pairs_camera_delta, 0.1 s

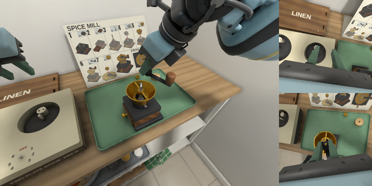R 20 -72 329, -38 37 85, 66 -53 53, 19. L -328 -56 306, -23 27 93, 90 -32 31, 37. Base. Head -2 46. Camera 420, 0 -69 -72

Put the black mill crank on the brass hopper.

R: position x=-8 y=+5 z=+1 rotation rx=+0.0 ry=+6.2 rz=+6.5 grip=-19 | L: position x=+0 y=+0 z=+0 | base forward=+0 left=+0 turn_left=+0.0 | head pan=+0.0 tilt=-0.1
